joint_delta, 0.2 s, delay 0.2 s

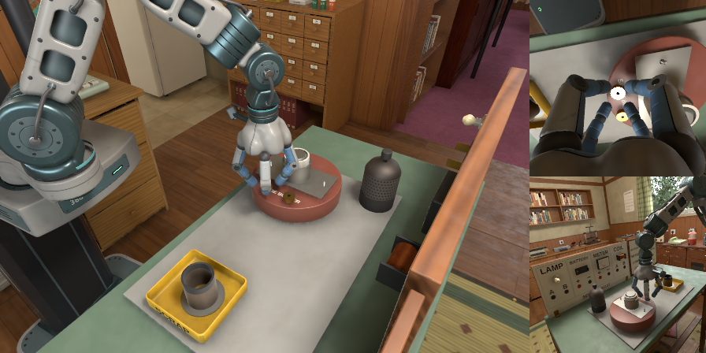R joints 10 -56 26 111 0 43 18, 484 232 96, 1 0 -100, 89 46 1, 39, tips 0 -29 157, 29 0 157, 0 29 157, -29 0 157. Torso joints 590. Camera 767 -296 584, -37 69 -63, 89 46 -3

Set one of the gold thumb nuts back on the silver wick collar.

R500501523504500472500494t500503500i497500501m500497501r503500501
